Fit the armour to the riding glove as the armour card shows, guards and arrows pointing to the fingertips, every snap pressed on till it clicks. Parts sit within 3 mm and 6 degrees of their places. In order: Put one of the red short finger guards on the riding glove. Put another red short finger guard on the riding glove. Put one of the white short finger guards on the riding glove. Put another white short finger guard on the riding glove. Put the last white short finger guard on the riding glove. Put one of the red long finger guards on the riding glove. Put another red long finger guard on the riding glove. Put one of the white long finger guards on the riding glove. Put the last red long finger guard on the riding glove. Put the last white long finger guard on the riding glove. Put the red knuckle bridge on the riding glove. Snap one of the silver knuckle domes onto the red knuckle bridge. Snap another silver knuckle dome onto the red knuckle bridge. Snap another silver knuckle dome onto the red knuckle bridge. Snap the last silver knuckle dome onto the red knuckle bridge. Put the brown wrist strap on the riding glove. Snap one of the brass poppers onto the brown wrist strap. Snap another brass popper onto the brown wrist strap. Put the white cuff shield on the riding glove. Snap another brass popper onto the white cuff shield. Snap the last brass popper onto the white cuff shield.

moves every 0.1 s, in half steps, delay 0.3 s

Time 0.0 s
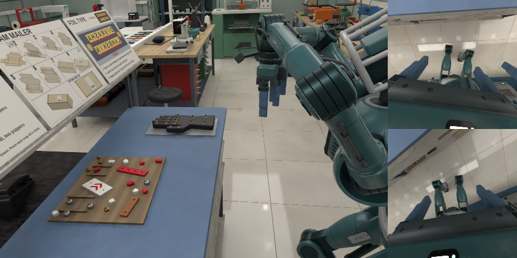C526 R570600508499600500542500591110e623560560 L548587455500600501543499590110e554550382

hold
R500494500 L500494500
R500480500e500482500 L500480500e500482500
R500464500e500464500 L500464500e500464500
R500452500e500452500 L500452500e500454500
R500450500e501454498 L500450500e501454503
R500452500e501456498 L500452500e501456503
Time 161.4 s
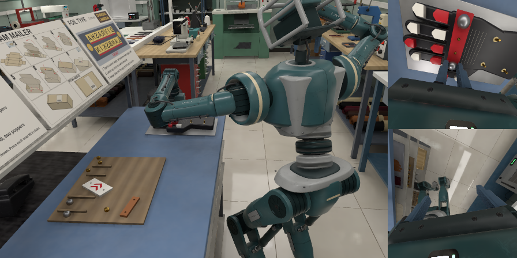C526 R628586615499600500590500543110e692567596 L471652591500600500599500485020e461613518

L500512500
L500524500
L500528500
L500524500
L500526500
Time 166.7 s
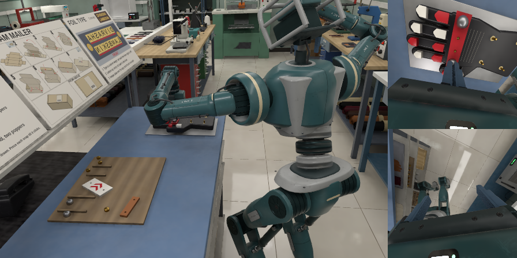C526 R628586615499600500590500543110e692567596 L471649591500600500599500485003e461611518

hold
L500510500
L500498500
L500494500498500499500
hold
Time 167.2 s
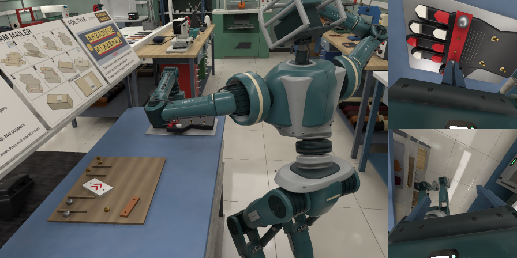C526 R629586615499600501590501543110e692567596 L471650591500600501599500485003e461611518

hold
hold
L500488500
L495476494500500500527
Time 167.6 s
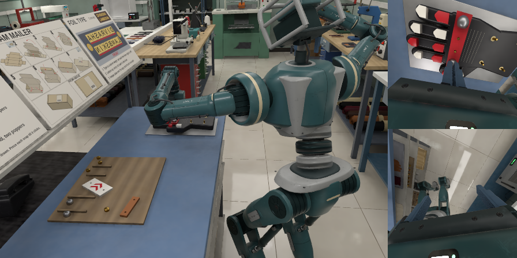C526 R628586615499600500590500543110e692567596 L471649591500600500599500485003e461611518

L481476469499504502500
L463488438497508503500
L448496412494512505500
L442500400492514506500
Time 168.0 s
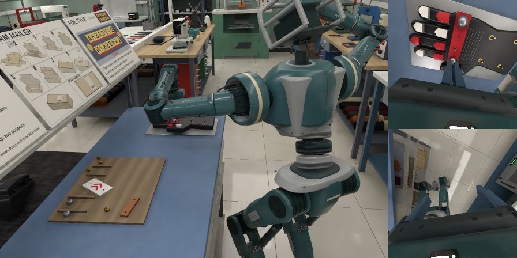C526 R628586615499600500590500543110e692567596 L470646590500600500599500484008e461610518

L435500389492514506500
L432498384492516506500
L430498383492516506500
L431500381492516506500
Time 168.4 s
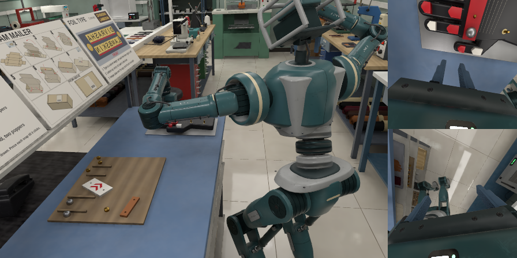C526 R628586615499600500590500544110e692567596 L461645575496600497597503477030e458608503

L429500381492514506500
L429498381492516506500
L431498381490516505500
L429500381490516505500
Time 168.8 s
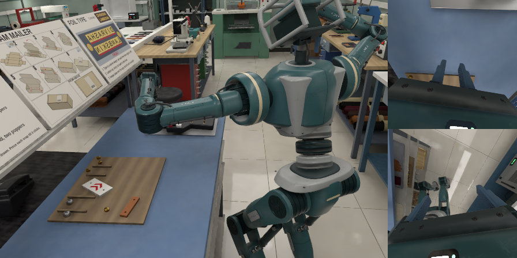C526 R628586615499600500590501543110e692567596 L444645547491599492593506464030e460601480

L429500381490514505500
L429498381490514505500e540466439
L431498381490516505500e537474449
L431498381490516505500e535478457
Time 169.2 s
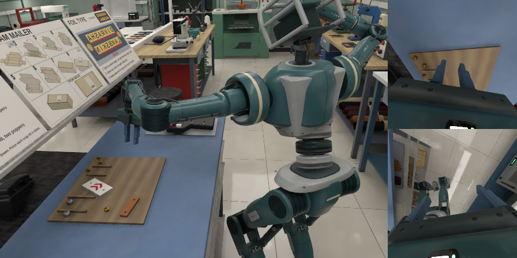C526 R628586615499600500590501543110e692567596 L429645522485598487588507454030e466591462

L429498381490516505500
L431500381490516505500
L431510381491514503500
L431518381491514503500
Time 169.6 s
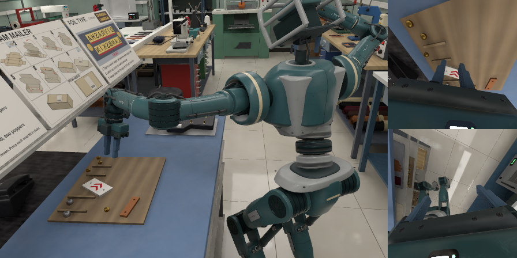C526 R628586615499600501590500543110e692566596 L415645497480596482582507444030e474585451

L435516389490516505500
L440510399488516505500
L453514422488514505500
L466526447488514505500
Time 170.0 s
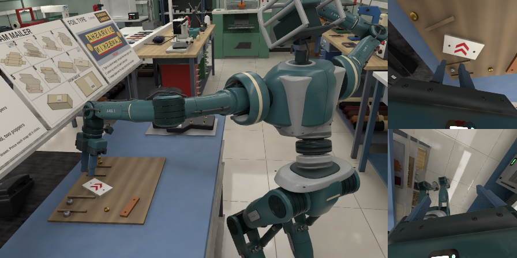C526 R628586615499600500590501543110e692567596 L402647475476595479577505436030e478582448

L480532471491512503500
L491532489493510502500
L496524499
L499514502
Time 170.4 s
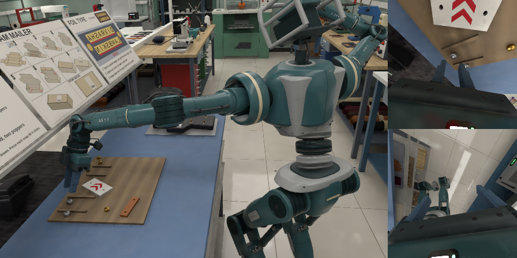C526 R628586615499600500590501543110e692567596 L391651457470592473568501427030e477583448

hold
hold
L500500500
hold
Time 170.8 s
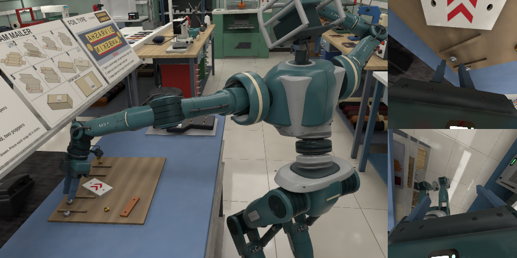C526 R628586615499600500590500543110e692567596 L390655456469591472566500425030e476584449

hold
L500506500
L498512499
L495518496
L494520494
L495518496
L497514497
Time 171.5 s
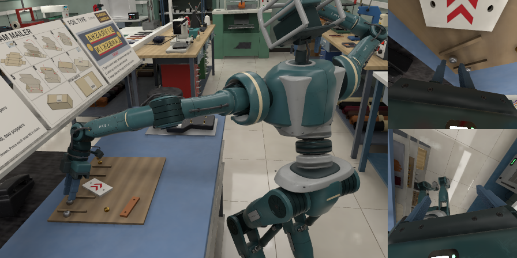C526 R628586615499600500590500543110e692567596 L390657456469591473566500425030e476584449

L497510497
hold
hold
hold
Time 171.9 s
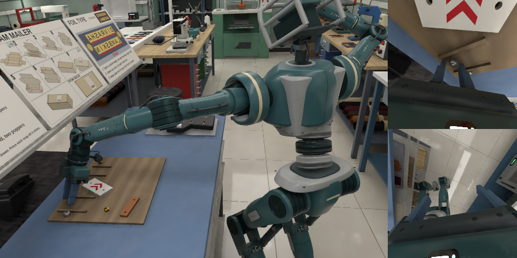C526 R628586615499600500590500544110e692567596 L389660455469591472566500425030e475585451

L500500500500500500479
hold
hold
hold
hold
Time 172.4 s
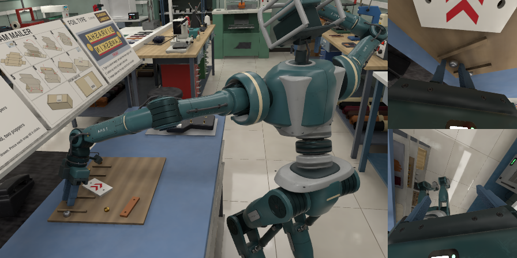C526 R628586615499600500590500543110e692567596 L389661455469591473566500425030e474586451

hold
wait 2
L500486500
L501470503
L512446508500496500500
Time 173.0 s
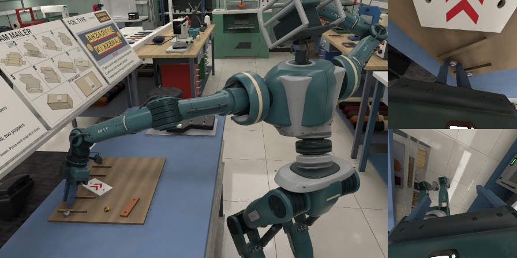C526 R628586615499600500590500543110e692567596 L389661455469591472566500425019e474586451

L525434521500494500500e519488479
L532450550500490500500e512490489
L537476583500488500500e496496505
L548496606501486498500e487500515
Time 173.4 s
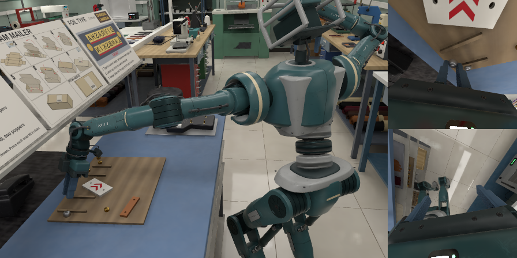C526 R628586615499600500590500543110e692567596 L390653456469591472567500426019e476584449

L560498616503486499500e484508516
L566488617503486499500
L567476620501486498500
L567482620501486498500
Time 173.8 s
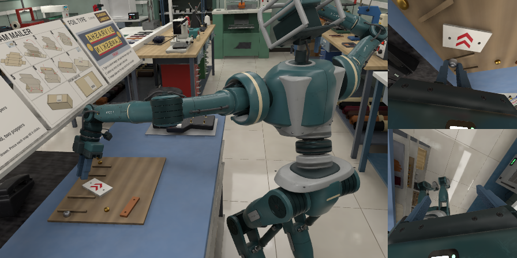C526 R628586615499600500590500543110e692566596 L398648471471591470573500431019e476583449

L567494620501486498500
L565502619501486498500
L567502620500486500500
L566502617500486500500
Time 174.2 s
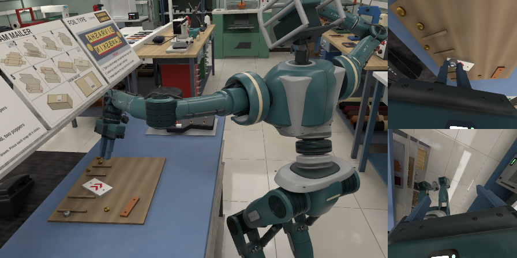C526 R628586615499600500590500543110e692567596 L413644499475592468580501440019e472586454

L566502617500488500500
L557502604501488498500
L551500592501490498500e478524581
L549502585500490500500e484498577
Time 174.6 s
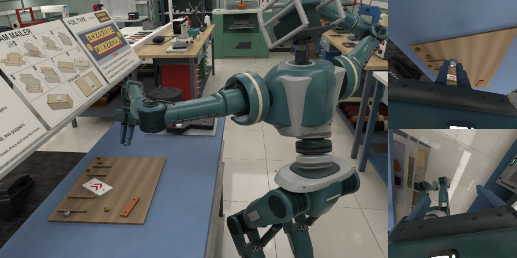C526 R628586615499600501590500543110e692567596 L427644524479592466586500448019e463595469

L553500597501490503500e486484590
L561502612500488500500e491482606
L565500619500486500500e500484620
L567500620500486500500e510484621
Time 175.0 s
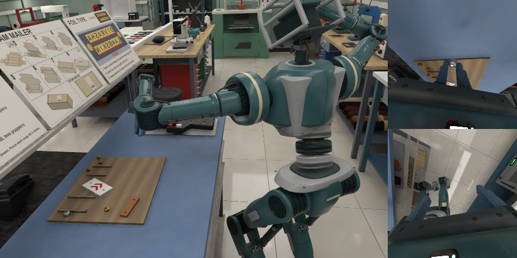C526 R628586615499600501590500544110e692567596 L439645543482592464589500455019e458601486

Re500500500 L567500618500488500500e521472620
L566502615500488500500e533458620
L562500610502486501500e541456614
L558498602502486501500e550460606
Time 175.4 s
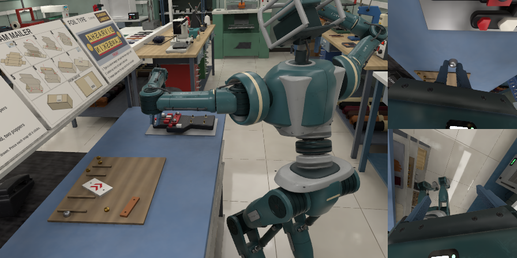C526 R628586615499600501590500544110e692566596 L452645568486591462593500464019e458598511

L551500592502486501500e554472595
L543502577500488500500e552488580
L534502559500488500500
L526504544499488502500
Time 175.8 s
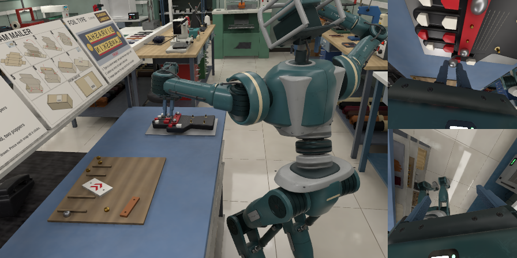C526 R628586615499600501590500544110e692566596 L465644591489591460596500474019e467589535

L518506529499490502500
L509508518500492500500
L502508507
L501506503500498500500
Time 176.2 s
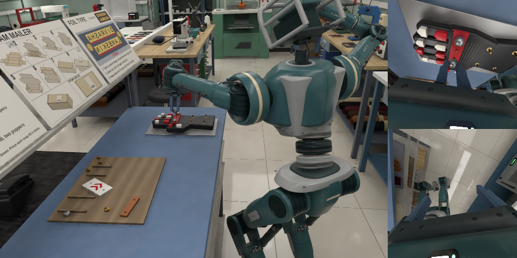C526 R628586615499600501590500543110e692567596 L472645602493591459598500482019e476588549

L500504500
L500504500
hold
hold
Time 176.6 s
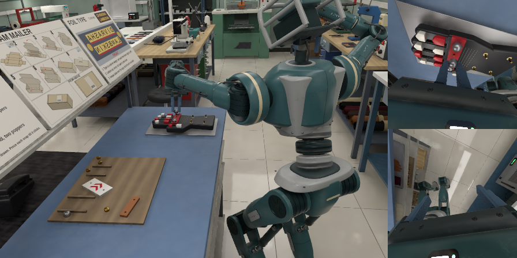C526 R628586615499600500590500544110e692567596 L473646604494591459599500485019e479590552

hold
L501504498
L501510498
L501518498
L500522500
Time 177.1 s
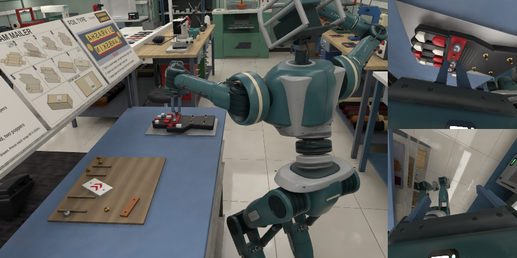C526 R628586615499600500590500543110e692567596 L473647604494591459599500485019e479590552

L500520500
L500514500
L500508500
L500506500
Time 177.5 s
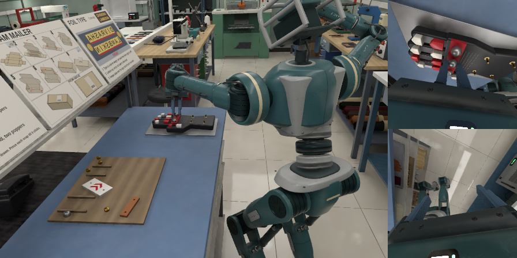C526 R628586615499600500590500543110e692567596 L473651604494591459599500485019e478592552

hold
hold
L500498500
L500492500
hold
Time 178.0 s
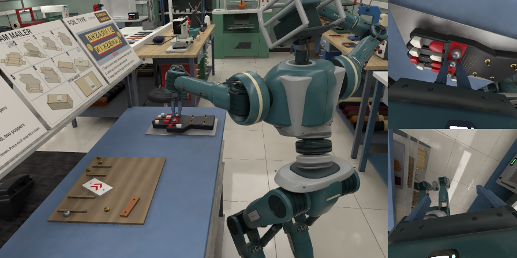C526 R628586615499600501590500543110e692567596 L473652604494591459599500485019e479593552

L500494500
hold
hold
hold
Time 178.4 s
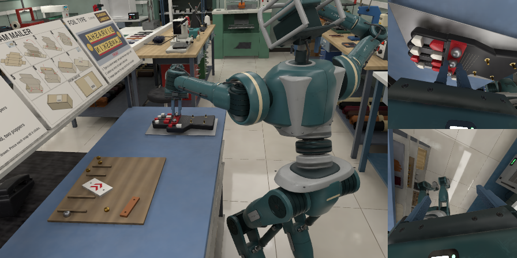C526 R628586615499600500590500543110e692567596 L473651604494591459599500485019e478592552

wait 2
L502504501
L502508501
L500508500
L500506500
hold
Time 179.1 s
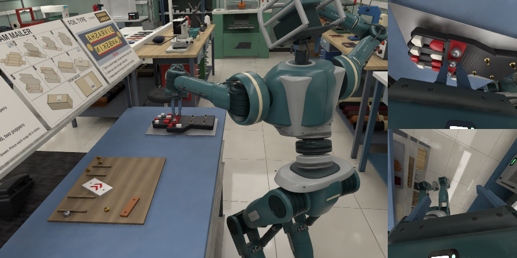C526 R628586615499600500590500543110e692567596 L473651604494591459599500485019e479592552

L500502500
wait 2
L500502500500502500510
L500502500500502500506
L500500500500500500500
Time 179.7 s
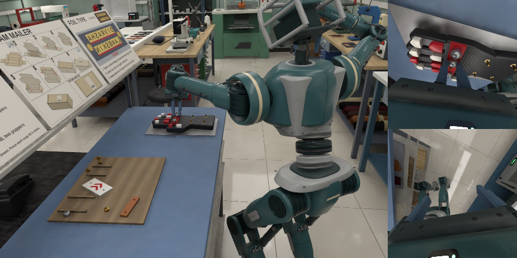C526 R628586615499600501590500544110e692567596 L473652604494591459599500485019e479593552

hold
L500492500
L500478500
L499476502509500499500
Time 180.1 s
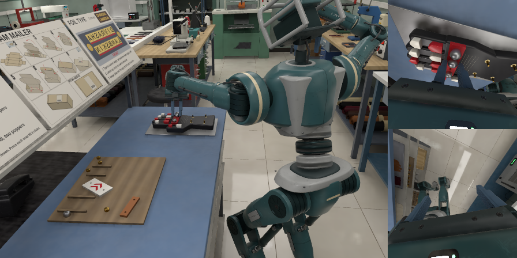C526 R628586615499600500590500543110e692567596 L473652604494591459599500485025e479593552

L499486502524500497500
L499496504535500494481
L501498504538500493500e454490435
L501502504538500493500
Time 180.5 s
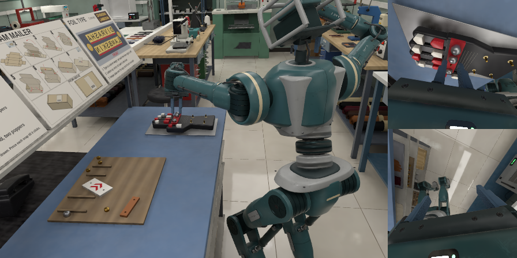C526 R628586615499600500590501543110e692567596 L473649604494593463599500485025e478591551

L501502504540500494500
L501508504531500495500
L501518503516500497500
L502526501
